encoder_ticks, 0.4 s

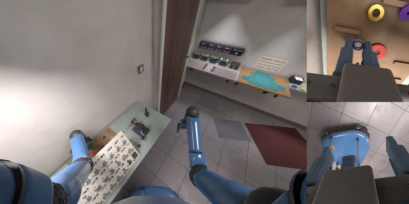R joints 1 14 101 0 -115 -1, 508 -224 233, 0 0 -100, 0 -100 0, 94. L joints 42 25 50 0 -75 -77, 439 544 44, 0 0 -100, -57 -82 0, 20. Torso joints 835. Base. Camera 111 3 962, 69 1 -73, 2 -100 0
2061,2208,3196,2048,740,2035,94,2531,2335,2614,2049,1198,1169,20,835,0,0,2048

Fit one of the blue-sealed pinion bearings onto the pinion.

2061,2209,3195,2048,740,2035,94,2452,2318,2814,2053,1014,1272,10,835,0,0,2048
